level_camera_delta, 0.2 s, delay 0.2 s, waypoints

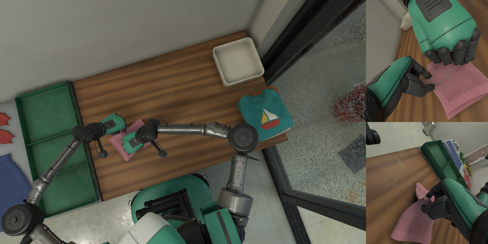R -208 1097 77, -9 99 13, -83 0 -56, 1, tips 15 36 123, 16 58 124, 6 45 62, -10 43 56, -22 42 51. L -270 1100 152, 1 100 0, -83 1 -56, 2, tips 18 -31 125, 23 -53 126, 6 -45 63, -10 -42 56, -22 -42 51. Base. Camera 1164, 0 99 17, 100 0 0

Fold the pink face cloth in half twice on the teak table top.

R500484500501501499499t501511497i502489496m500500501r500499500l501499500 L500484500500500500498t499480494i496516493m500500500r500499500l500500500 B500499500
